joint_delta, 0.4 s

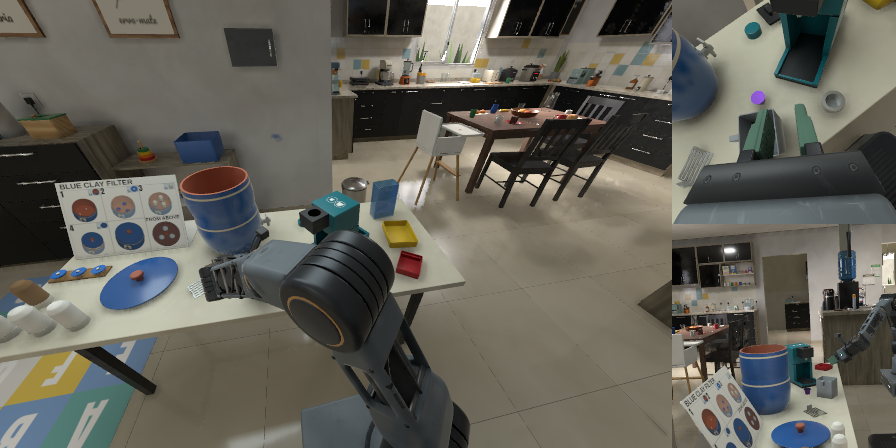R joints -46 23 105 -67 61 -61, 500 238 177, 70 -43 -56, -53 -85 -1, 28. Torso joints 355. Base. Camera 24 148 666, 77 -17 -62, -22 -98 0

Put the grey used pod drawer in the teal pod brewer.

R498572456482471513500
